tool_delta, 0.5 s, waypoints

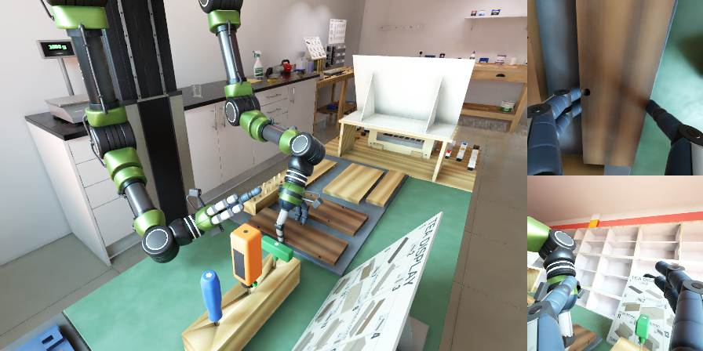R -44 342 550, 82 -57 -10, -32 -30 -90, 110, tips 0 -64 145, 12 63 147, -12 63 147. L 74 506 638, 0 100 1, -60 1 -80, 83, tips 0 49 145, 12 -51 147, -12 -51 147. Base. Camera 534, -1 46 89, 100 1 0

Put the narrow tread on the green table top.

R527523489491501504501t500500501i500500500m500500500 L495475397487481492485t500459491i500536495m500536495 B500500500
